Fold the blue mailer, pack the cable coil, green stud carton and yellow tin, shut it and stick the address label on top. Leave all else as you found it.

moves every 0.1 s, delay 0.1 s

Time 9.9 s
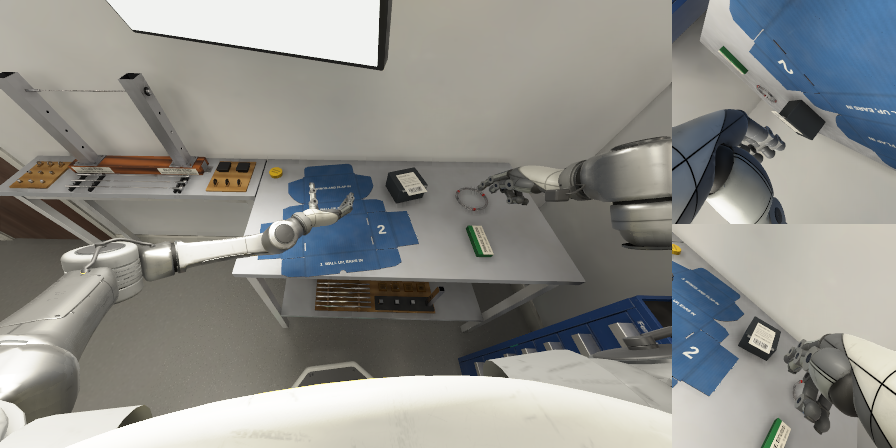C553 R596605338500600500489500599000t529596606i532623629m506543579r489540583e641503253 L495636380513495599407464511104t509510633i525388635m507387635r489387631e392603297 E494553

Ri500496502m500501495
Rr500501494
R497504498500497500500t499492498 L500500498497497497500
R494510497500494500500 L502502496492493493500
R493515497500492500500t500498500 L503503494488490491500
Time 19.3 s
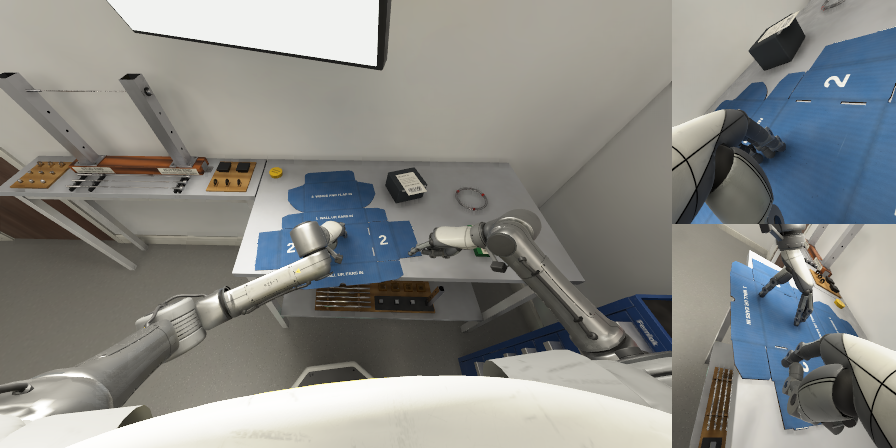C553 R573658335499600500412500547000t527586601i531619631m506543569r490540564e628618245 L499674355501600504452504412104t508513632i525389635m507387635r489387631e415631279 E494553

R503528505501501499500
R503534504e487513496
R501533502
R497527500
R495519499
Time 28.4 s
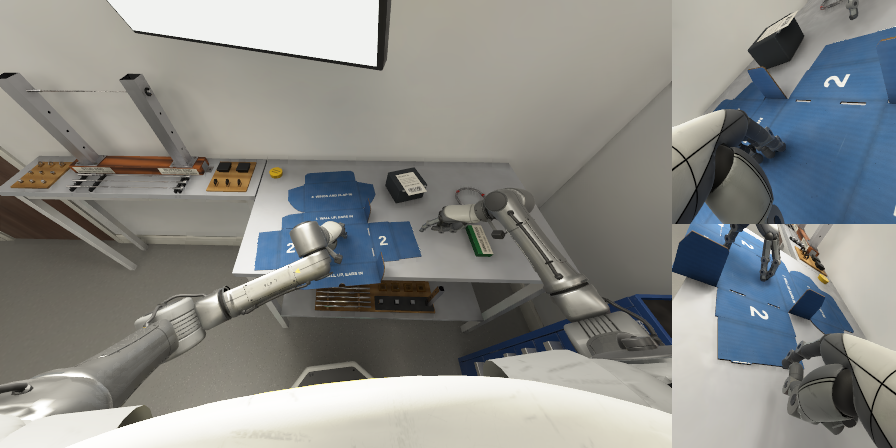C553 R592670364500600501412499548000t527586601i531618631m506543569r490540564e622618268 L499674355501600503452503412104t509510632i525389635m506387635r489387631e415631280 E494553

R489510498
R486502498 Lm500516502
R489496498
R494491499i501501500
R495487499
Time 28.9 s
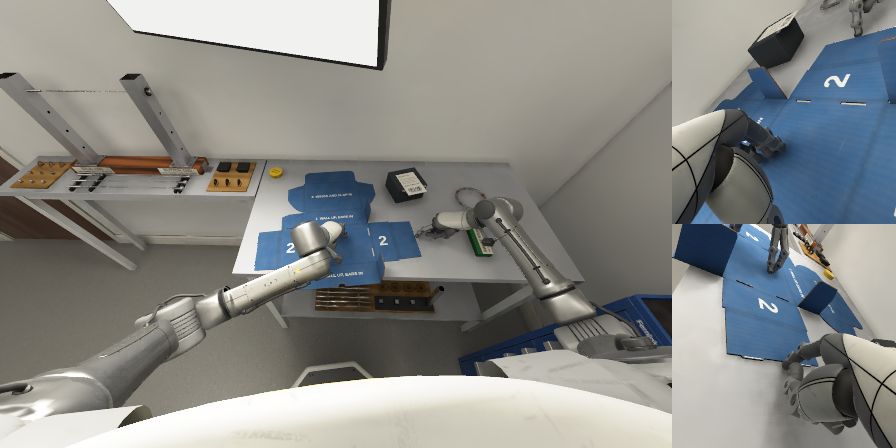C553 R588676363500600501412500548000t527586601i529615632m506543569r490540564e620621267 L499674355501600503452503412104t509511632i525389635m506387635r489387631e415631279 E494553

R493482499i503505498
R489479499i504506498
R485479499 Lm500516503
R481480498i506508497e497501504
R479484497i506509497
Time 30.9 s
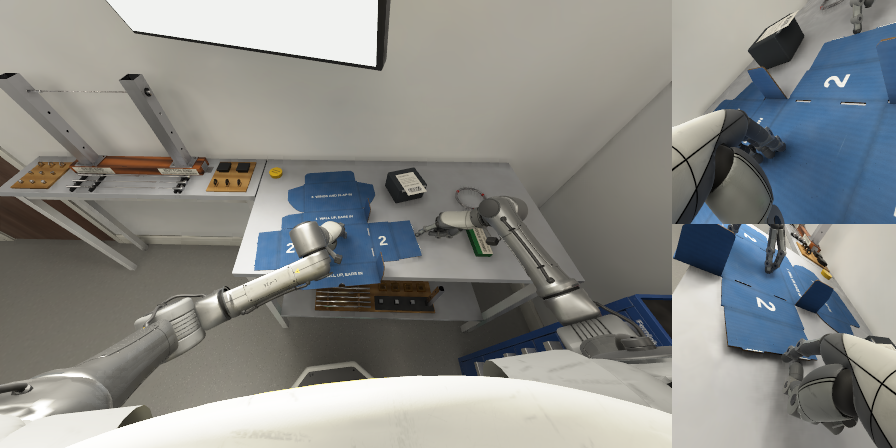C553 R590675363499600501413499549000t527586601i534623629m506543569r490540564e620620267 L499674355501600504452503412104t509510632i525389635m506387635r489387631e414631279 E494553

R486482499i502505498
R481477498
R476476497
R470480496i507514494e494504504
R464488496i508517493 Lm501515502
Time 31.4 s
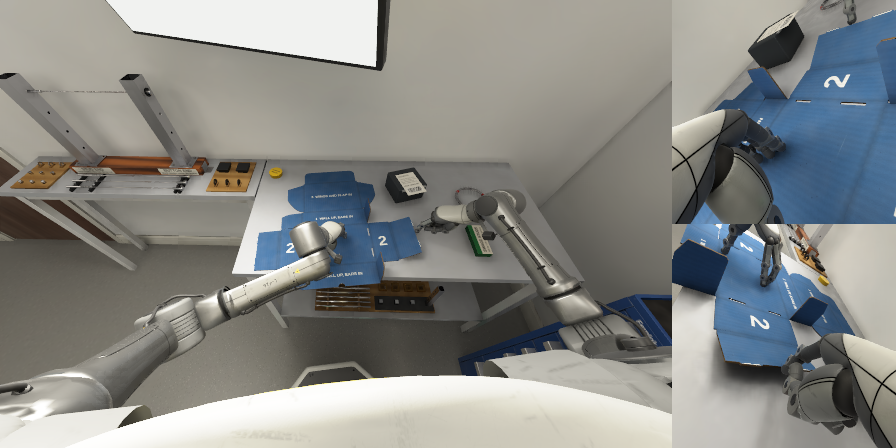C553 R584666363501600501413500549000t527586601i527609634m506543569r490540564e621619267 L498674355500600504452503412104t509510632i525389635m506387635r489387631e414631279 E494553

R461496496i508519493
R462504495i509520493 Lm503508502
R469511495i510522493 Lm504503503
R485516497i510524492 Lm504500503
R512524499i511526491 Lm504498503
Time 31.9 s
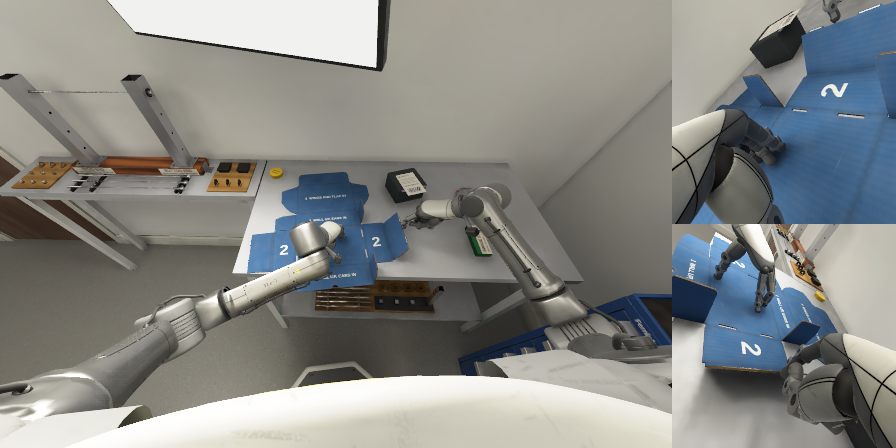C553 R569659363497600504413496550000t527586601i526605634m506543569r490540564e617623270 L498675356500600504453503412099t509509633i525389635m504399635r489387631e415631280 E494553

R527532504i506514492 Lm505495502
R516538503i502494504 Lm505493502
R497542500i495487511 L500514498m505491502
R488532498i491481519 Lm506489502
R490520498i486471530 Lt500498501m506487501
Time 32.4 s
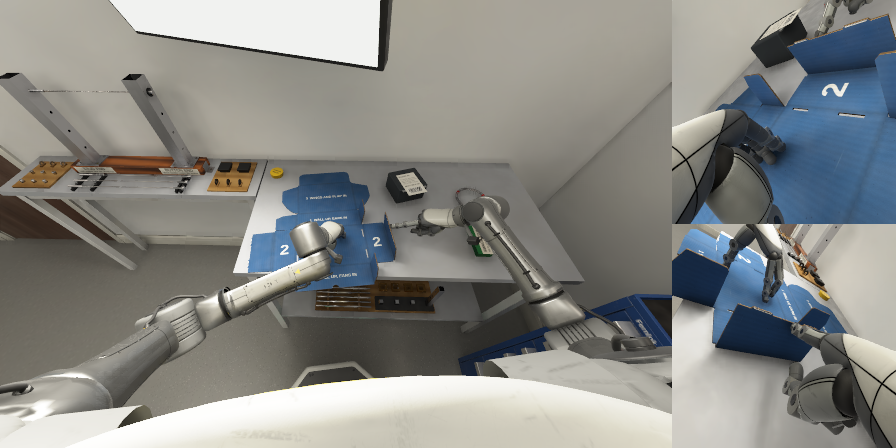C553 R573671363493600503412492548000t527586601i550657597m506543569r490540564e616624268 L498674355500600504454503411098t509507633i525389635m505397636r489387631e415631280 E494553

R497511499i484457537 L501514499m505486501
R498497502i490471517e497501506 Lm504486500
R498488500i494486506e499499504 L501513497t500498500m504483499
R497485499i497499500 Lm504482499
R496484499i499501499 Lm503485499
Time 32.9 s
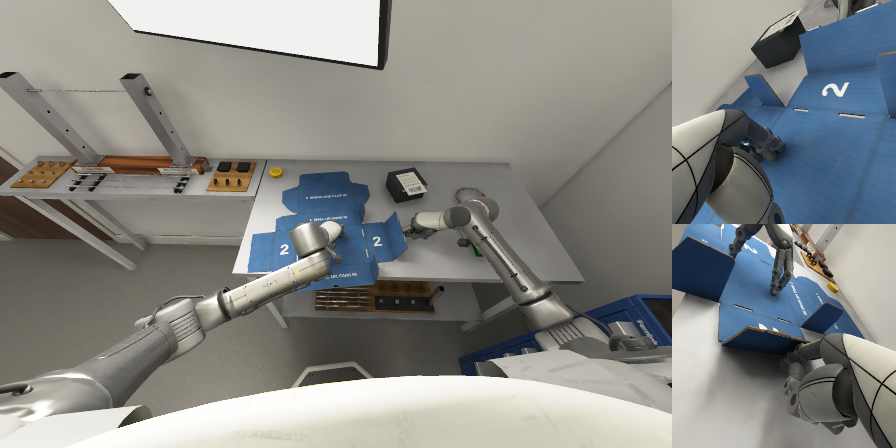C553 R570673361499600501412499548000t527586601i531615633m506543569r490540564e614626268 L498674355500600504454503412101t509507633i525389635m508391636r489387631e415631279 E494553

R492483499i500502499 L500512498m502489499
R489483499i501503499 Lt500498501m501493499
R486485499i501504498 Lm500497500
R483487498i501504498 L499512497m499499500
R481490498 L499513497t500498500m499501500
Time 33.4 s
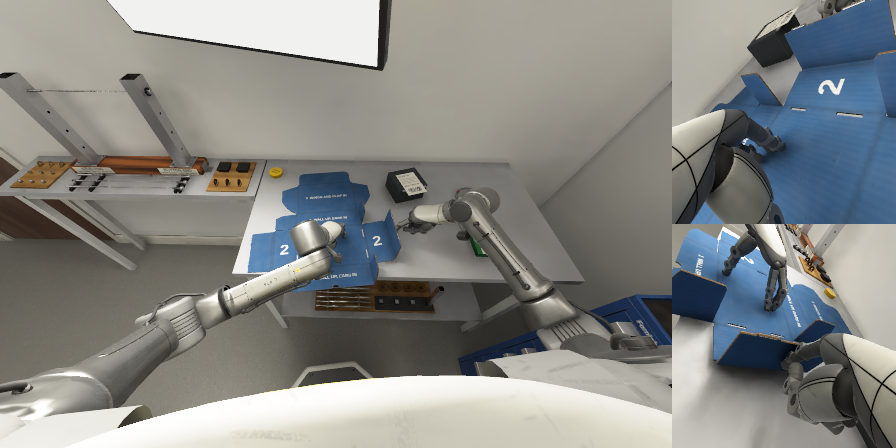C553 R565664361500600501412500548000t527586601i530616632m506543569r490540564e615625269 L498674354500600502453502412104t509508633i525389635m510380635r489387631e415630280 E494553

R479495498 Lm498502501
R478499498 Lm498504501
R476503497 Li501498499m497505502
R480505497i502503499 Lt500497501i501497499m497507502
R489503498 Lm497508503
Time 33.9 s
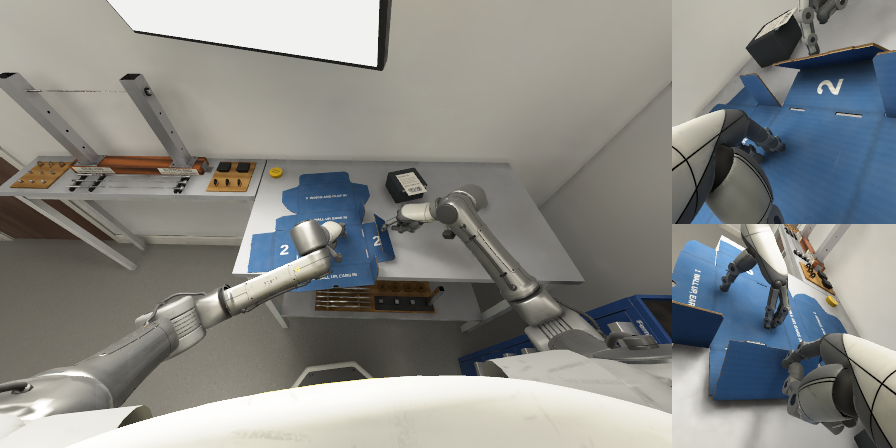C553 R554662360500600501412500548000t527586601i530617631m506543569r490540564e610627271 L499675354500600502452501412104t509509633i524389635m509380634r489387631e415630280 E494553

Ri502503499 Lm497510503
R499500500 Lm496511503
Lm497512503
Ri500502500 Lm497513503
L497513496m497514504
R499501500i500501500 Lm497515504
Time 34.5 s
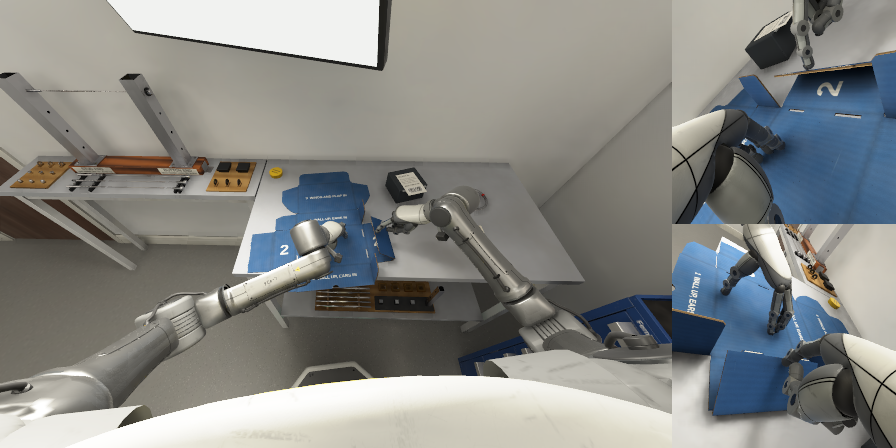C553 R552663359500600501412500548000t527586601i532620631m506543569r490540564e609628271 L499675354500600502451502413104t509510632i525387635m507381634r489387631e415630280 E494553

Lm497516504
Li500501500m497518503
R499500500i499500500 Lm497519503
Lm497519503
Ri499500500 L496514496m497520503
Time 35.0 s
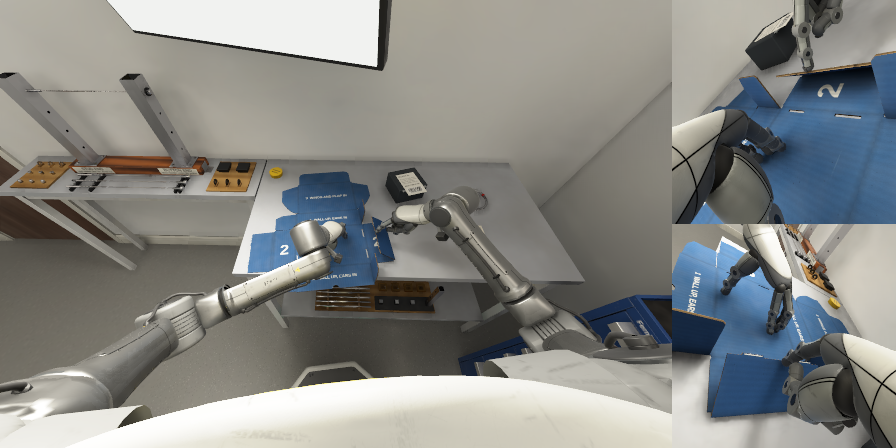C553 R552663359500600501412500548000t527586601i532620631m506543569r490540564e609628271 L499675355500600503451502413104t509511632i525390636m507382634r489387631e415630280 E494553

R502499501 Li500496499m497521503
R520497503i500499500e508495499 Lm497522503
R538492504e518489497 Li500495498m498522502
R539481503i500499500e522485500 Li500498499m498521502
R527468503i500499500 Li500499500m499520502
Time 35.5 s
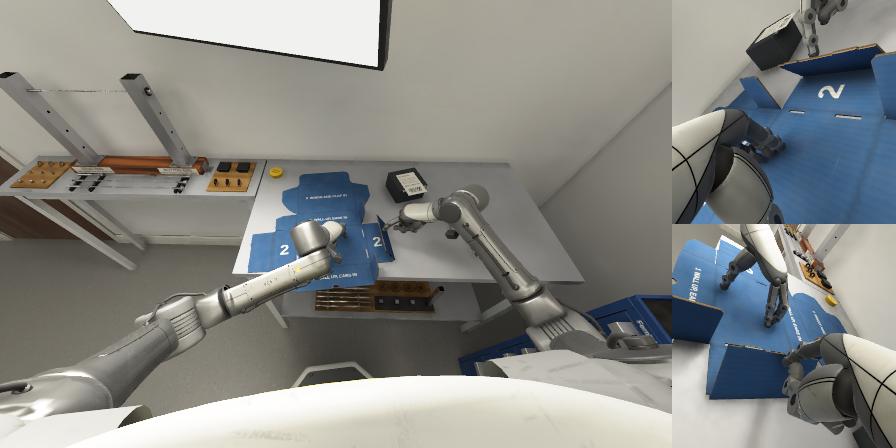C553 R560661360500600501412500548000t527586601i531619631m506543569r490540564e613625270 L499674355501600503451503413104t509511632i525388635m506386635r489387631e415630280 E494553

R508458502
R491456500499501499500 L495511495m499519503
R472470500499504499500 L493493494
R457486501500506500500 L488474492497500501500
R449496501500506500500e470516515 L475472486498503500500t500501500m500504500
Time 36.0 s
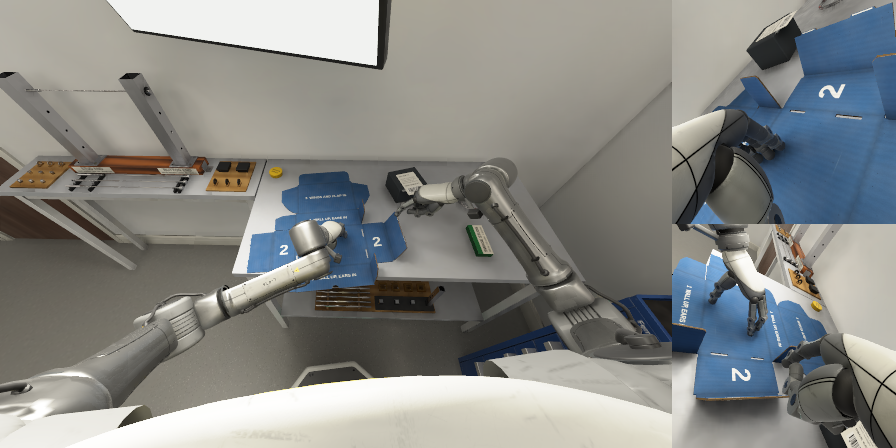C553 R562642361501600500414501550000t527586601i531618631m506543569r490540564e618619275 L498673353500600502452502412099t509508633i525387635m505398637r489387631e414630279 E494553

R448500499500506500500e465517514 L460482478498506500500t499503500i500501500m502487499
R448502498500506500500e464517513 L452491473498507501500m502484498
R448503499501506500500 L451493473498508501500t500502500m501488498
R449504500501507500500 L451494474499508500500m500494499e448478478
R450506500500507500500 L451494475499508500500
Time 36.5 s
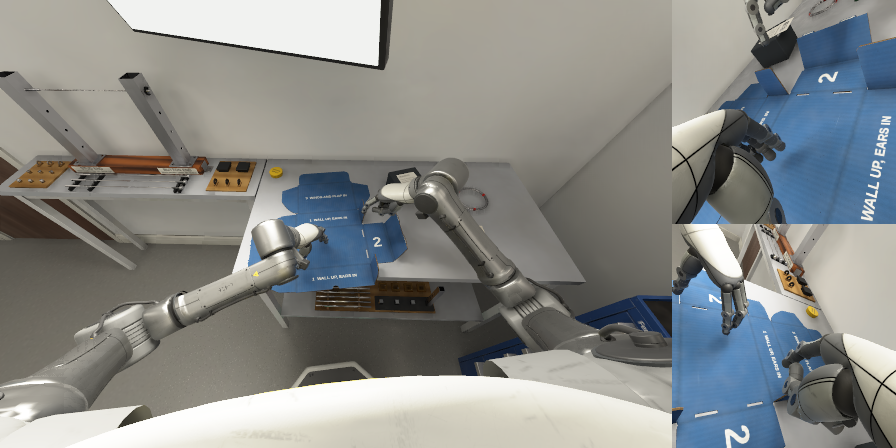C553 R535643361501600500420501560000t527586601i531618631m506543569r490540564e601628282 L479664343499600500443499418104t509510633i525388635m506390636r489387631e393624272 E494553

R452512497500507500500 L451494474498508500500
R455519494501508501500 L452494473498508500500
R459528491501510501500 L452494473499508501500
R466530489501509500500 L452494474499508501500
R480520492501505500500 L452494474499508500500
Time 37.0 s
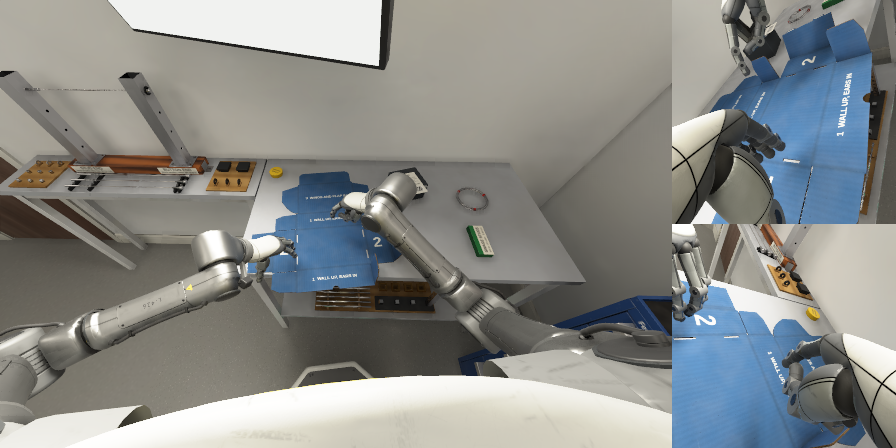C553 R510651360500600500431501572000t527586601i531618631m506543569r490540564e581635283 L453662329499600499431499427104t509510633i525388635m506387635r489387631e368609257 E494553

R495508496 L456494476499507500500
L473496485
L492498494
L500499499
R501500500
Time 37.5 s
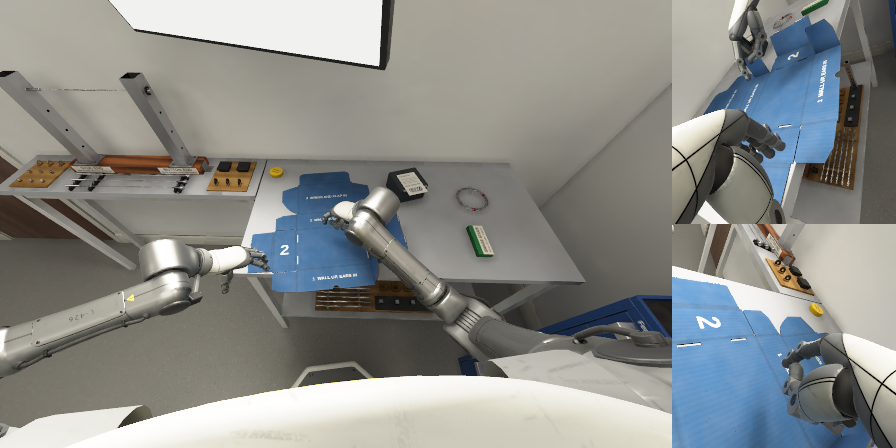C553 R505656358501600500434500575000t527586601i531618631m506543569r490540564e577638280 L436660320499600498425498434104t509510633i525388635m506387635r489387631e355592246 E494553

hold
hold
R502499498 L502500499
R503499498 L503500499500501500500
L502500499
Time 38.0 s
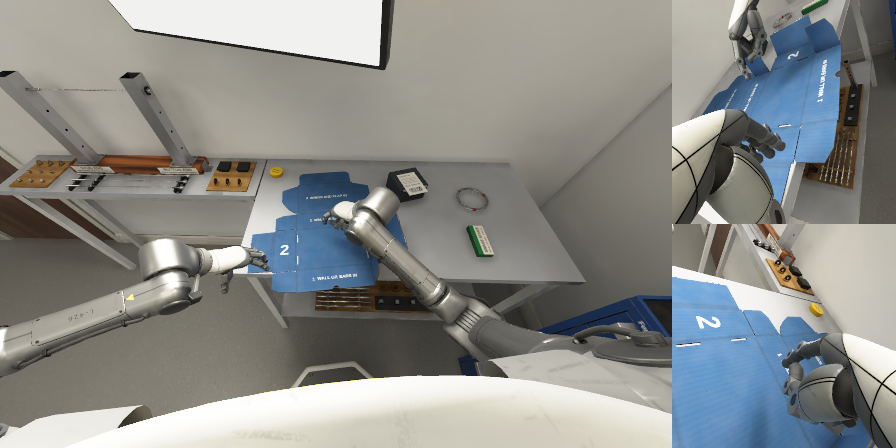C553 R505656358501600500434500575000t527586601i531618631m506543569r490540564e577638280 L436660320499600498425498434104t509510633i525388635m506387635r489387631e355592246 E494553

hold
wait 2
Rt499497503m500500501
Rt496485517i498499502m500497511r500499505
Rt489450534i496496503m500510543r499499529
Rt485422529i495494503m500545561r498522558
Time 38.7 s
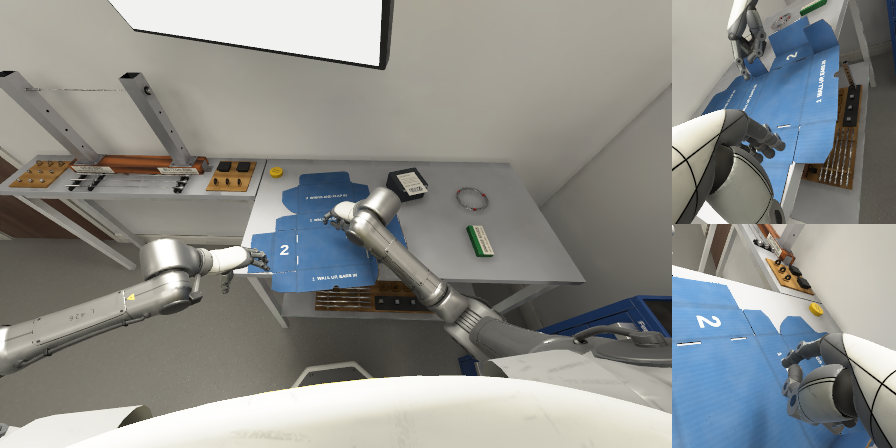C553 R505656358501600500434500575000t526582607i530619631m505542572r490540565e577638280 L436660320499600498424498435104t509510633i525388635m506387635r489387631e354592246 E494553

Rt487431514i496495502m502569549r498559558
Rt492451498m501556520r500564534
Rm500528502r501542508
Rm500509499r501519499
Rr500512498
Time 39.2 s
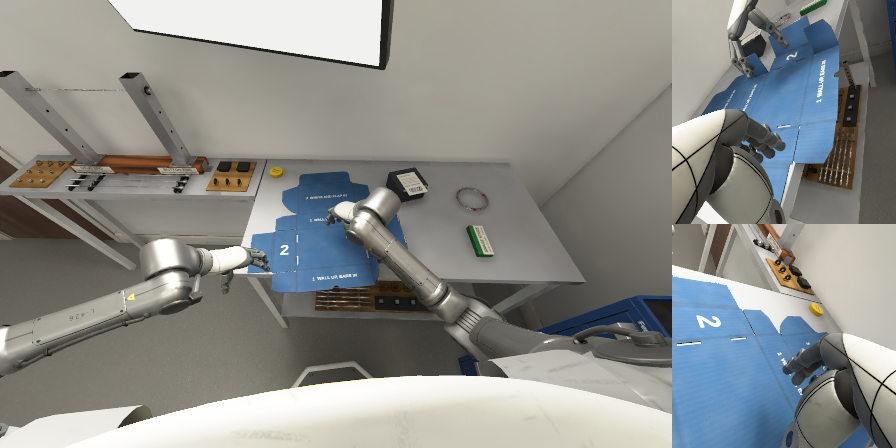C553 R505656358501600500434500575101t509493634i525613635m507609635r488601633e577638280 L436660320499600498424498435104t509510633i525388635m506387635r489387631e354592246 E494553

Rt500499500m500502500r500508499
R499503498500501500500
R491517495
R484530493
R486531493
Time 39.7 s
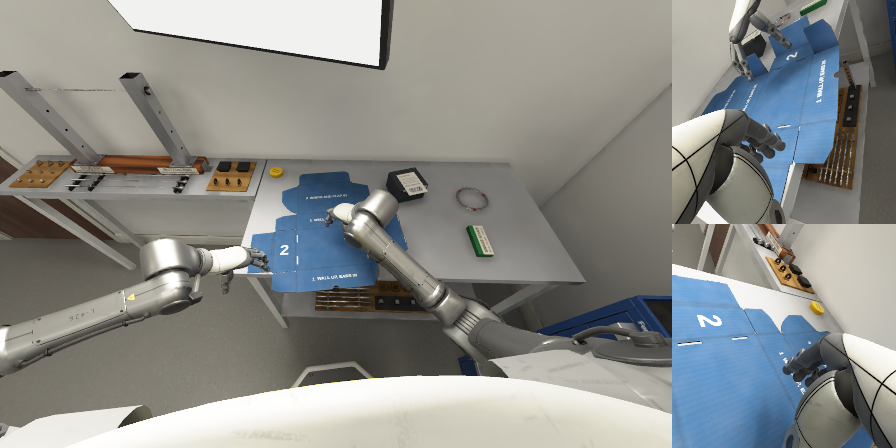C553 R503660357501600500434500576104t509490633i525613635m507613635r489613631e575639278 L436660320499600498424498435104t509510633i525388635m506387635r489387631e354592246 E494553

R492526495500500501500
R497522497
R500517498
R501509499
hold
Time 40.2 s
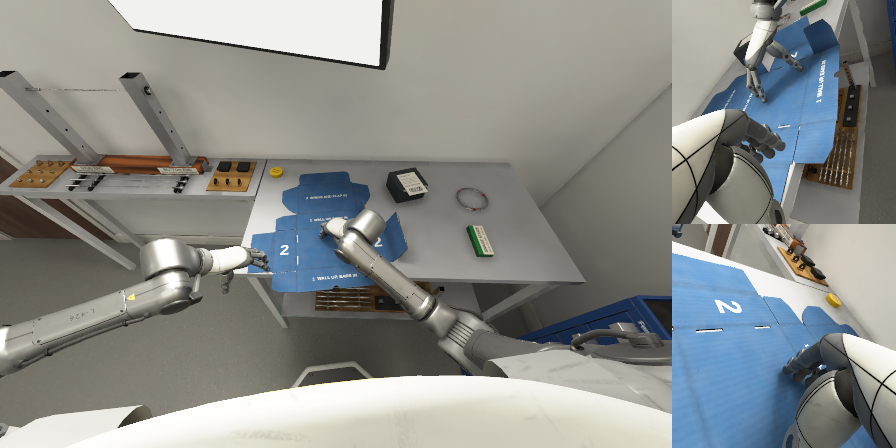C553 R499674355500600500434500576104t509490633i525613635m507613635r489613631e573641273 L436660320499600498424498435104t509510633i525388635m506387635r489387631e354592246 E494553

Rm500500501
hold
R501502499
R501505499
R501508499
R501509499
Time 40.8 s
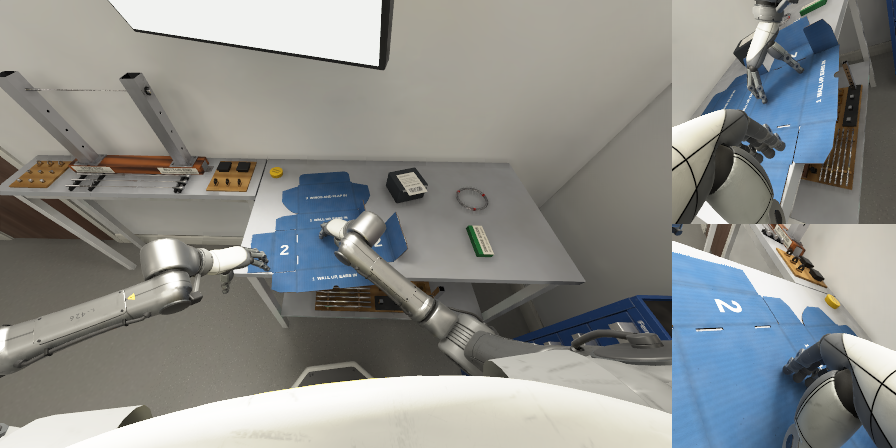C553 R499674356499600501435498576104t509490633i525613635m506612635r489613631e573642273 L436660320499600498424498435104t509510633i525388635m506387635r489387631e354592247 E494553

R501510499m500502501
hold
R502509499497500498500
Rt500502501
Rm500504502
Lt500499500i500499500
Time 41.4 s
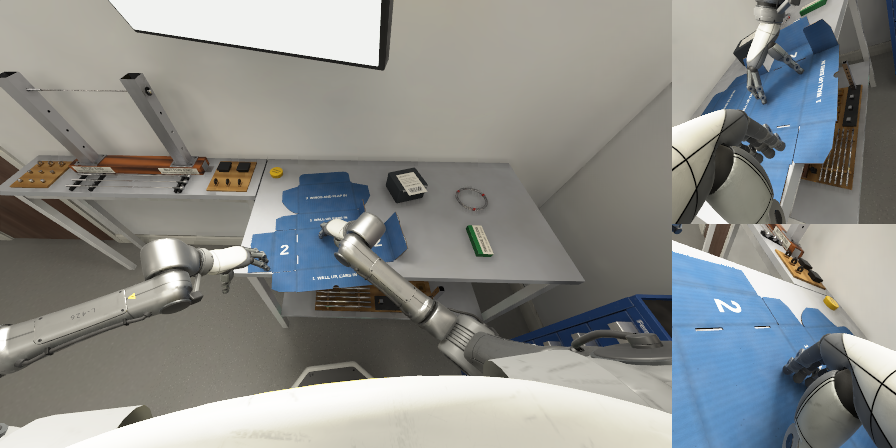C553 R498674356499600503435497576104t509489633i525613635m506611635r489613631e573642273 L436660321499600498424498435104t509510633i525388635m506387635r489387631e354592248 E494553

Rt500502501 Lt502484504i501491497m500496500r500499500
Rm500505501 Lt507452504i502476488m500485497r499490497
R502510499 Lt514419491i503470481m499469492r497482493
Rt500502501m500506501 Lt518409469i503469475m499460483r494467482
Rt500503501 Li502478479m499467479r494474483
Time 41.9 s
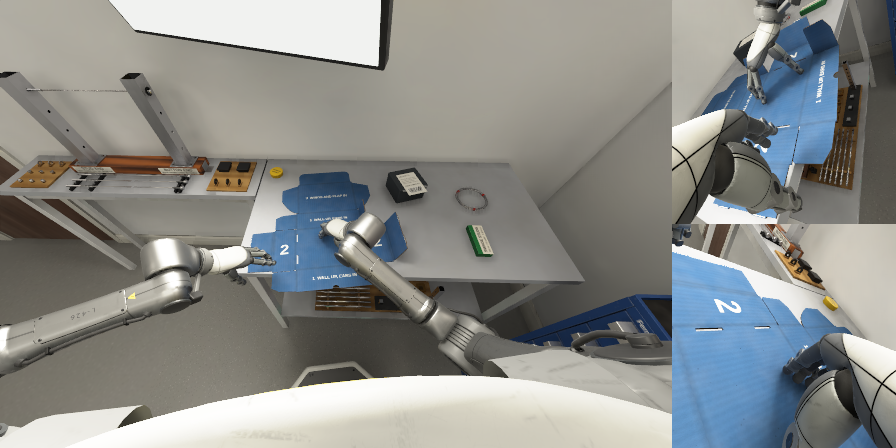C553 R498674356498600503435497576104t509489633i525613635m506611635r489613631e573642273 L436660321499600498424498435068t519445634i527361621m506361630r486371626e354592248 E494553

Li501489488r496485489
Rm500506501 Lm499493492r498494495
Lt500498498i501504504m500510509r500500501
Rm500507500 Lt499504499i502514512m500559526r502529517
Lt499509498i503519515m501607500r505587511
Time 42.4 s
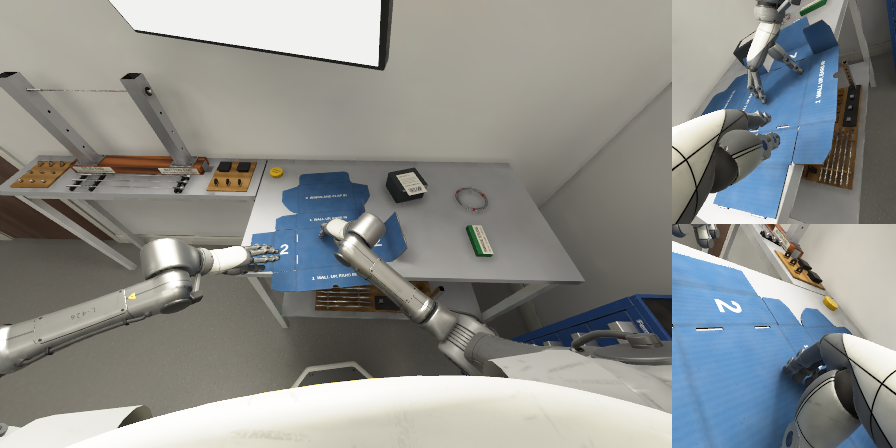C553 R498674356498600503435497576104t509490633i525613635m506612636r489613631e572642273 L436660321499600498424498435036t529400606i529352613m505345620r481351613e354592248 E494553

Lt499511496i502521513m501599451r507604465
Lt498511497i501514507m500553437r506570437
Rt500501500 Lt499507499
Lt500503499i501501500
Li501499499r500500493
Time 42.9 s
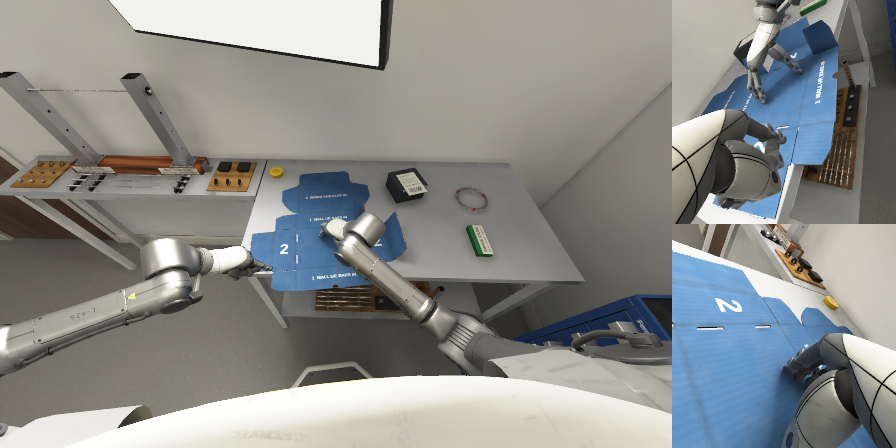C553 R498674356499600503435497576104t509491633i525613635m506613635r489613631e572642273 L436660321499600498424498435000t527414602i531382633m506457575r489461569e354592248 E494553

L498502500i500498499m500500497r500498495
R502512499t500501500 L489510498501500500500t500500501i500498498
L481520497502500499500t500501500
R502512498t500501500m501504501 L484528497t500500499m500500497
L493531499t500500499
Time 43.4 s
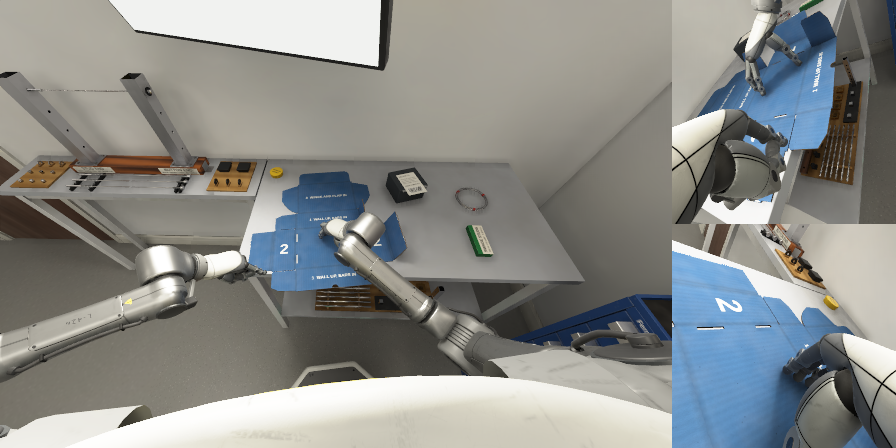C553 R498674357499600503435497576104t509490633i525613635m506614635r489613631e572642273 L430666320500600500424499434000t527415603i530385634m505457574r489459564e353591245 E494553

L501527501
Rt500502500 L506519501m500500497
L511509501
Rt501503501 L512501501
Rt501504501 L509495501m501500498
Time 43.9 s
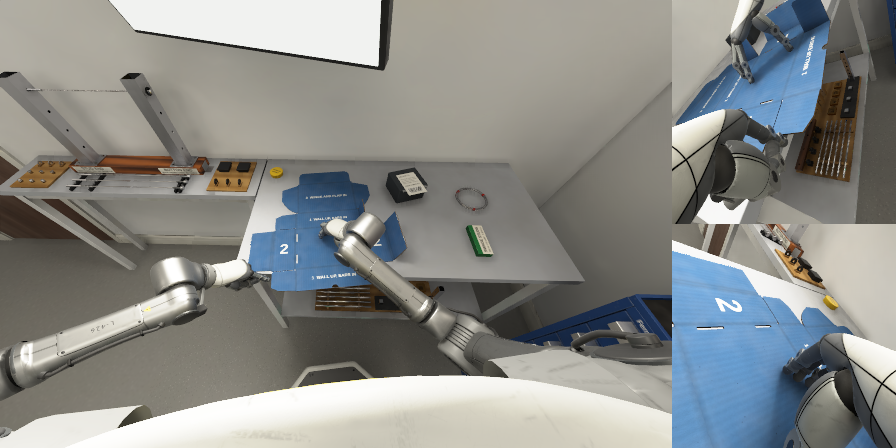C553 R498674357499600503435497576104t509490632i525613635m507614635r489613631e572642273 L432677320500600499424500434000t527415603i530386634m505456571r489459564e357598243 E494553

L505490501i501495497
Rm500503501 L505485500i502493496
L507482501i503492496
L511479501i503491495
L514478501i504490494
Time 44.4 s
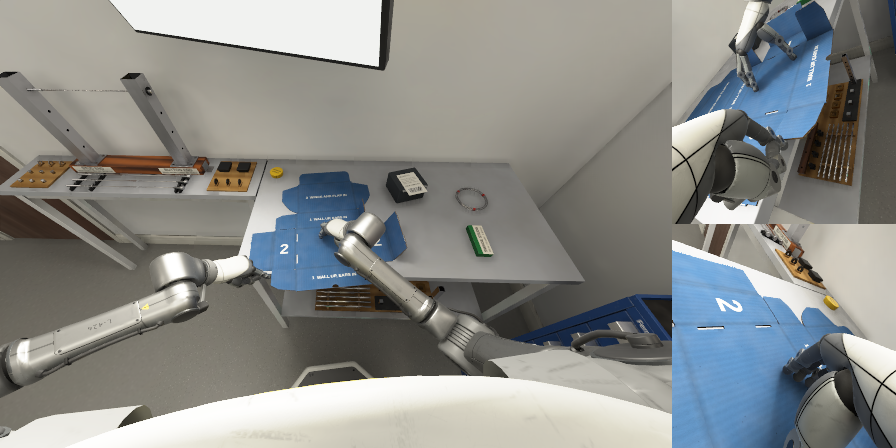C553 R499674357499600503435497576104t509490632i525613635m506614635r489613631e573642273 L435670320499600500425499434000t527416603i529390636m506456570r489459564e357598244 E494553

Rm501502501 L519479502i505489493
L523481503i505489492
L524486503500500500500i503490493
Rm501501501 L524492503i502490494
L529499503i500496498
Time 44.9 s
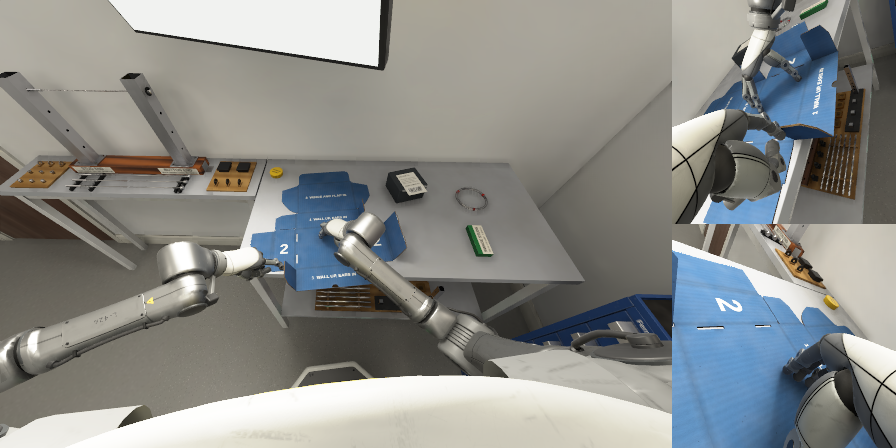C553 R498674357499600503435497576104t509491632i525613635m507614635r489613631e572642273 L445661321500600500425500434000t527415602i533377627m506456570r489459564e359600249 E494553

L532505504
Rm500500502 L532509503i499502502
L531511503i499502502
L527514503i499502502
Rm500499502 L523518502i499501501
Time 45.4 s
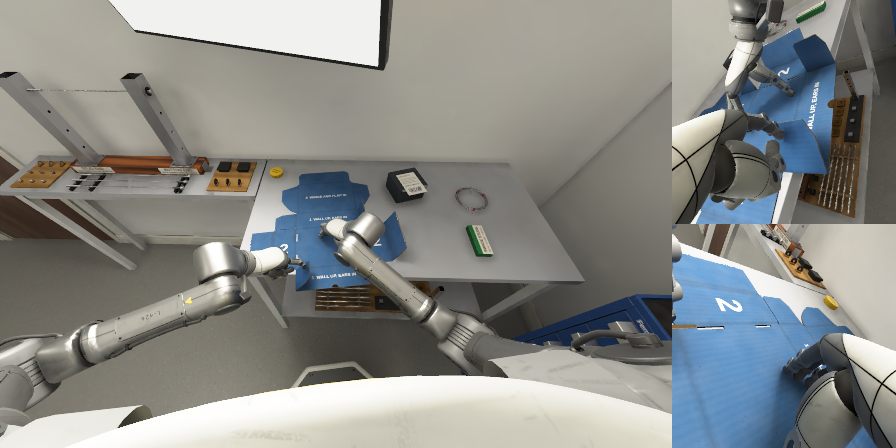C553 R498674357499600503435497576104t509491632i525613635m506614635r489613631e572642273 L461665323500600500425500434000t527415602i532377628m506456570r489459564e370612256 E494553

L517523502i500501501
L512523501i500501501
L507514500i500502502
hold
Rm501498502
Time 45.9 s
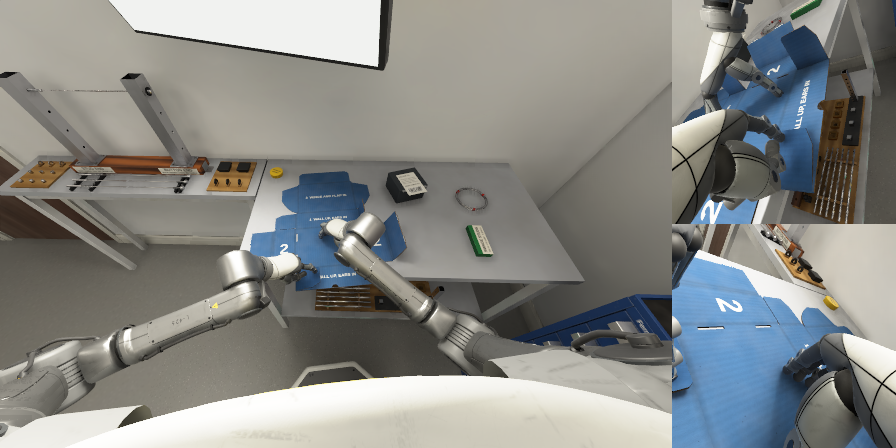C553 R498674357499600503435497576104t509491632i525613635m506614635r489613631e572642273 L468673324501600500425501434000t527415602i530379630m506456570r489459564e378620256 E494553

L500503500i501501501
Li501502501
Rm501498501 L496491500
L488472499i502502501
Rm501497501 L481458499
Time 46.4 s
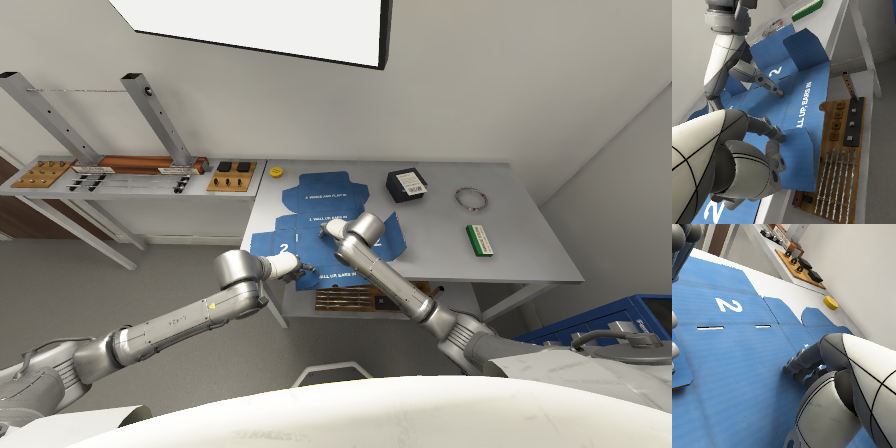C553 R498674357499600503435497576104t509490632i525613635m507614635r489613631e572642273 L466670324501600500425501434000t527415602i531381631m506456570r489459564e377620256 E494553

L477456500i500501500
L474468511
L471487526
Rm500496502 L470501536i499499500
L470506540
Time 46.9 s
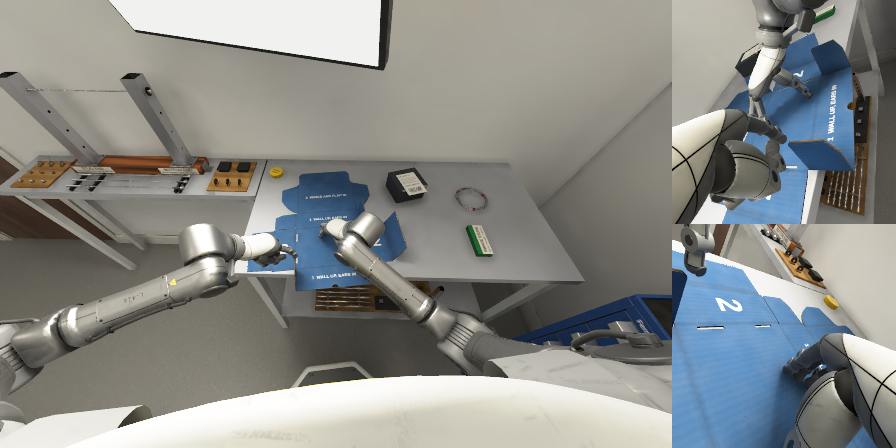C553 R498674357499600503435498576104t509490632i525613635m507614635r489613631e572642273 L452656331500600500425500434000t527415602i532382631m506456570r489459564e365605260 E494553

L471508540
Rm501496503 L472508540
L472509540
Rm501495503 L472509539
L472509539
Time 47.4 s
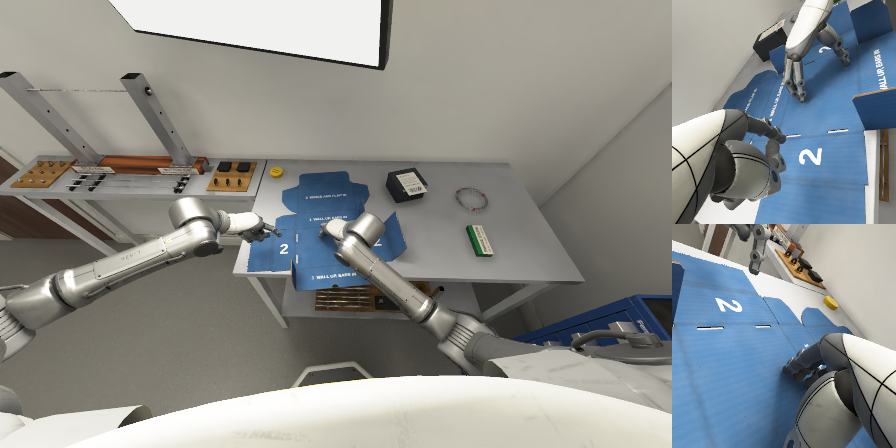C553 R498674356499600503435497576104t509490632i525613635m507614635r489613631e572642273 L437660352500600499425500434000t527415602i531381631m506456570r489459564e363596269 E494553

L473508539
L477516533
L483530523
L492533512e512510509
Rm500495502 L501526504
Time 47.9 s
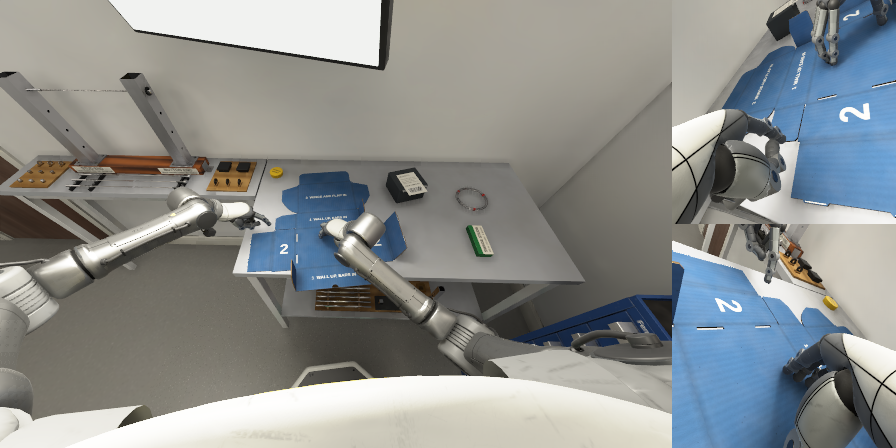C553 R498674356499600503435497576104t509490632i525613635m507613636r489613631e572642272 L424671369500600499425500434000t527415602i531381631m506456570r489459564e368594278 E494553

L508515500
L512506500
L511498500
L507494500
Rm501494501 L505490500i503497499
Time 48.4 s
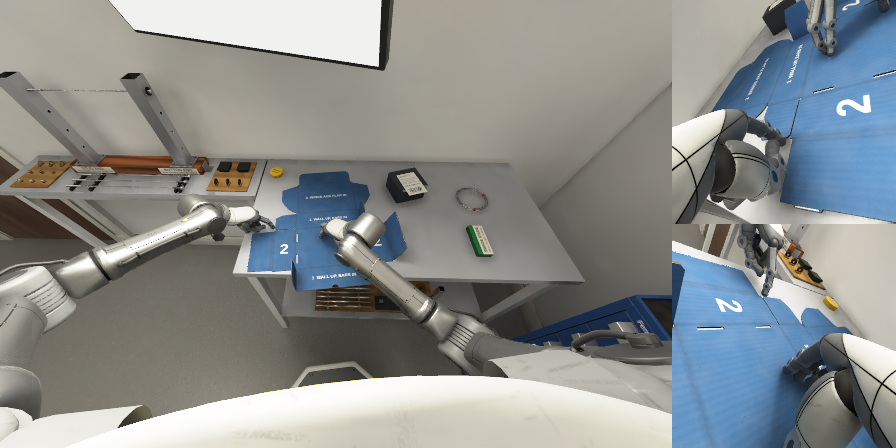C553 R498674356499600503435497576104t509490632i525613635m506613635r489613631e572642273 L428675370500600500425500434000t527415602i528384632m506456570r489459564e371597280 E494553

L506484500i504497498
L510481500
L513479500i504495498
L517478501i504492497
Rm501494503 L519479502i500498500
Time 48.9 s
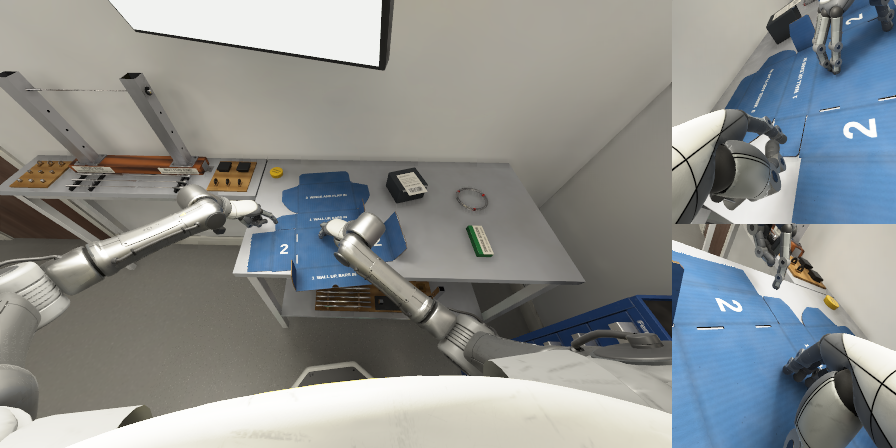C553 R498674356499600503435497576104t509490632i525613635m506613634r489613631e572642273 L432667370500600500425500434000t527415602i532381631m506456570r489459564e370595281 E494553

L522483502i499500500
L523489502
L526496503i499501500
L531504503
Rm501493502 L533508503
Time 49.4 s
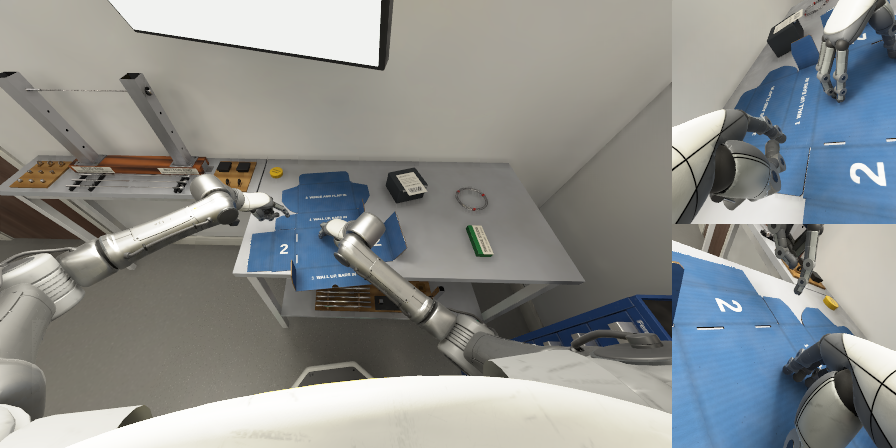C553 R498674356499600503435497576104t509490632i525613635m506613635r489613631e572642273 L444661371500600500425500434000t527415602i531381631m506456570r489459564e374595285 E494553

L532509503
R502513498 L528512503
L524517502
L519522502
L515524502
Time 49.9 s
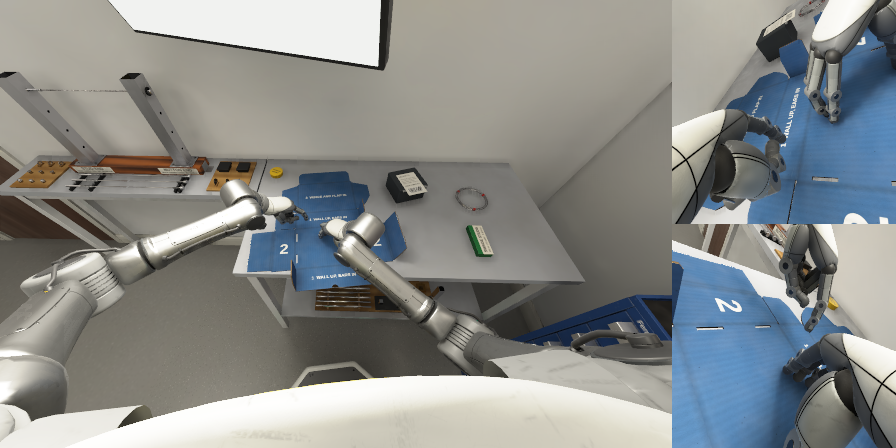C553 R498674356499600503435497576104t509490632i525613635m507613635r489613631e572642273 L459668373500600500425499434000t527415602i531381631m506456570r489459564e384603290 E494553

L510518501
L505508500
hold
L500500500
Rm500493503
hold
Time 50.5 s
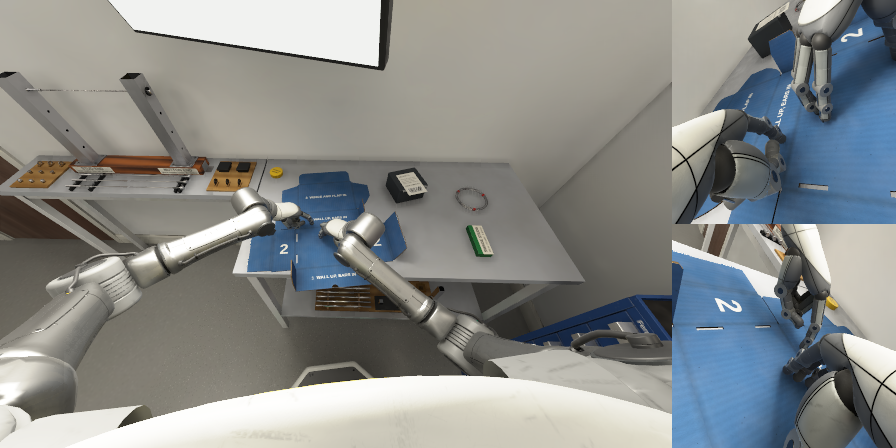C553 R498674356499600503435497576104t509490632i525613635m507613635r489613631e572642273 L462674373500600500425500434000t527415602i531381631m506456570r489459564e389608291 E494553

hold
L500500502
hold
hold
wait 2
L492479499
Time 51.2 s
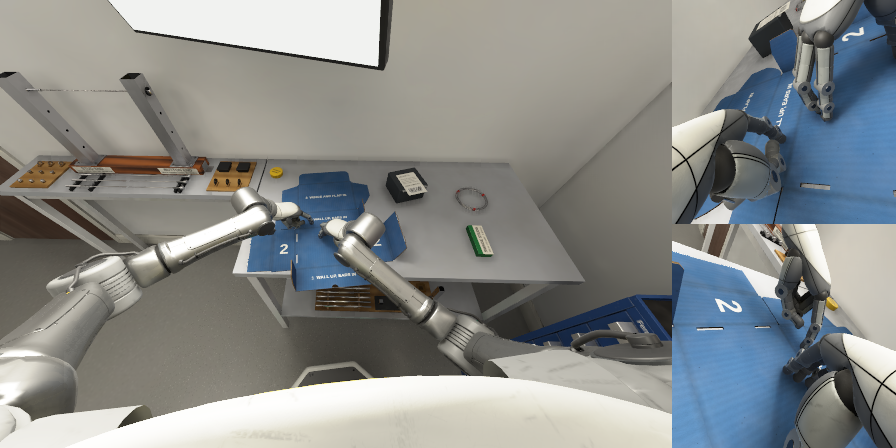C553 R498674356499600503435497576104t509490632i525613635m506613635r489613631e572642273 L462674374500600500425500434000t527415602i531381631m506456570r489459564e389607291 E494553

Rm501493502 L482458498500501500500
L473453497
L467462496
L459484496
L452506495
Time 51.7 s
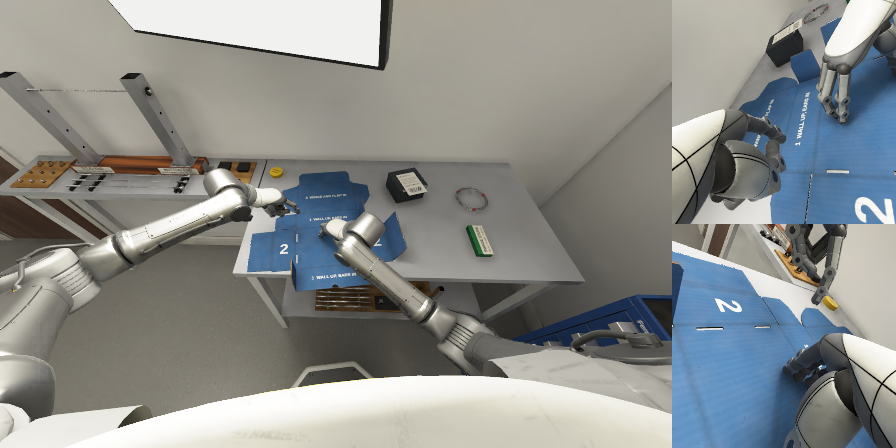C553 R498674356499600503435497576104t509490632i525613635m507613635r489613631e572642273 L450656372500600501424500435000t527415602i531381631m506456570r489459564e378597289 E494553

L449517495
L451521495
L461530496500500500500e492499490
L475538497
L490533499
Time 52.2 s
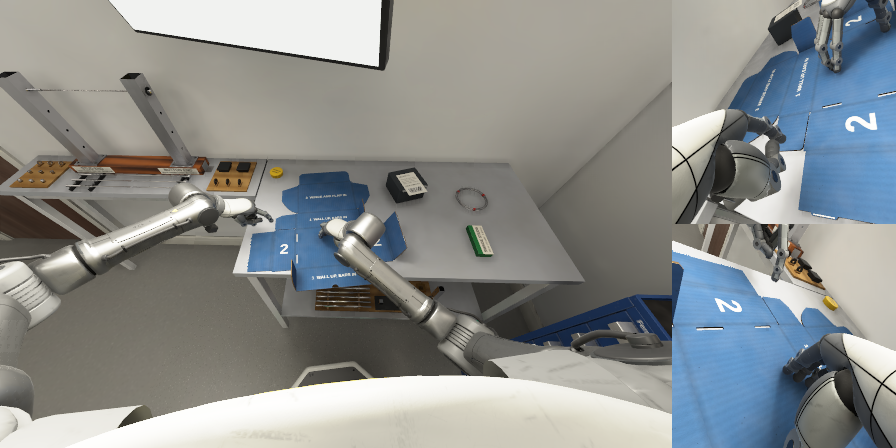C553 R498674357499600503435497576104t509489632i525613635m507613635r489613631e572642273 L426668370500600500424500435000t527415602i531381631m506456570r489459564e368593280 E494553

L502522500
L511511501
L514503501
L511497501
L506493500i501499500
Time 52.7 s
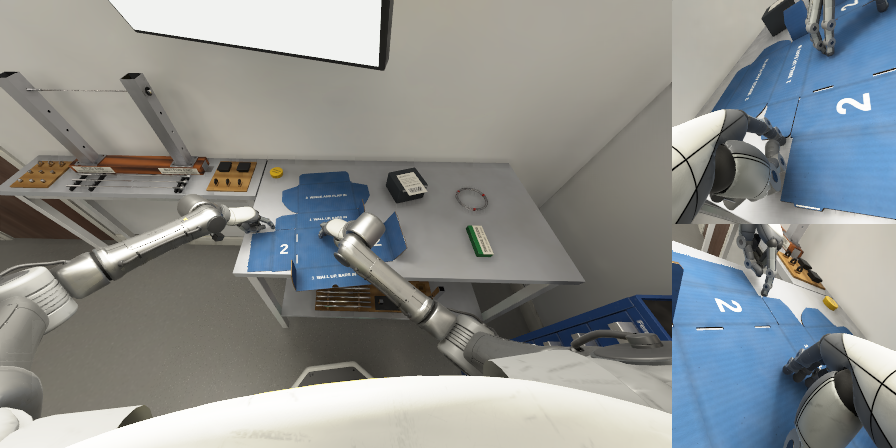C553 R498674357499600503435497576104t509489632i525613635m506613635r489613631e572642273 L428676370500600501424501435000t527415602i529385632m506456570r489459564e372598280 E494553

L506487500i503497499
L507482500i504495499
L510480501i504494498
L514479501i505493498
Rm501494502 L520479501i506490496
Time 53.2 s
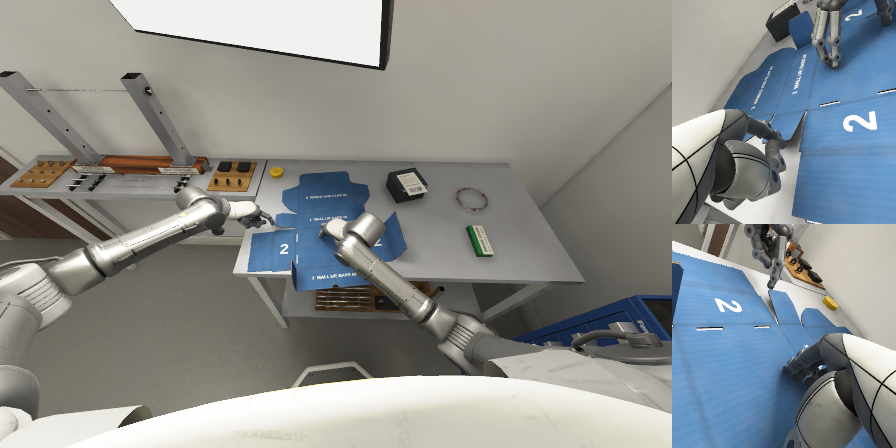C553 R498674357499600503435497576104t509489632i525613635m506612635r489613631e573642273 L430668370500600500425500434000t527415602i528389633m506456570r489459564e371596281 E494553

L523481501i507488496
L521487501i507486495
L513496500i508485494
L496505498i508484493
L480512497
